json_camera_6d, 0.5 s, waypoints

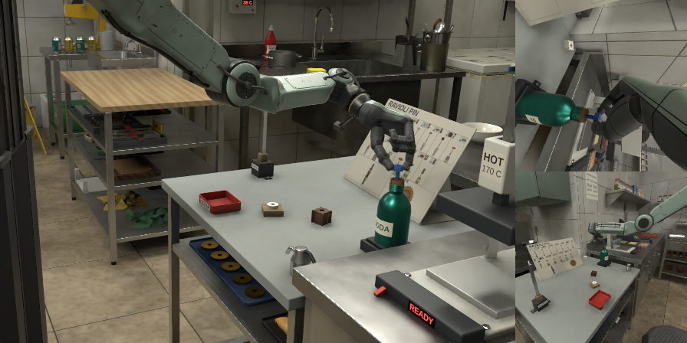R 332 -18 1473, 4 83 -55, 100 -2 4, 8, tips 20 37 148, 22 75 150, 8 53 82, -13 49 73. Base. Camera 663, 4 -95 -31
{"arm": {"position": [0.332, -0.018, 1.473], "rotation": [-0.026, 0.553, 0.833, 0.999, -0.017, 0.042], "gripper": 0.008, "thumb": [0.020, 0.037, 0.148], "index": [0.022, 0.075, 0.150], "middle": [0.008, 0.053, 0.082], "ring": [-0.013, 0.049, 0.073]}, "base": [0.000, 0.000, 0.000]}

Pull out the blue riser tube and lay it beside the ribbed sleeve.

{"arm": {"position": [0.336, -0.126, 1.438], "rotation": [-0.024, 0.554, 0.832, 0.999, -0.017, 0.040], "gripper": 0.000, "thumb": [0.021, 0.051, 0.144], "index": [0.023, 0.061, 0.146], "middle": [0.008, 0.054, 0.076], "ring": [-0.013, 0.050, 0.069]}, "base": [0.000, 0.000, 0.000]}
